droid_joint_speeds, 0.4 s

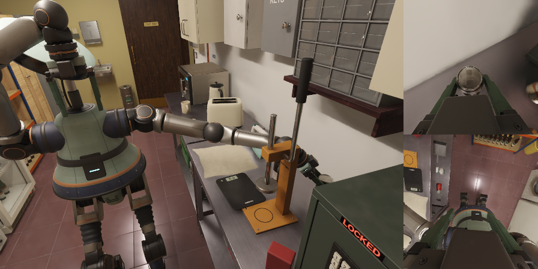R joints 158 -7 -107 55 -20 111 -115, 280 53 452, 0 0 -100, 0 -100 0, 80. L joints 57 62 -29 33 -140 51 -155, 488 807 67, 39 58 -71, 84 -54 2, 59. Torso joints 246. Camera 946 169 668, -83 29 -48, 35 93 -6

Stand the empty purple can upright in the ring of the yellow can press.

[0.00, 0.00, 0.00, 0.00, 0.00, 0.00, 0.00, 0.00, 0.00, 0.00, 0.00, 0.00, 0.00, 0.00, 0.00, 0.32, 0.000]
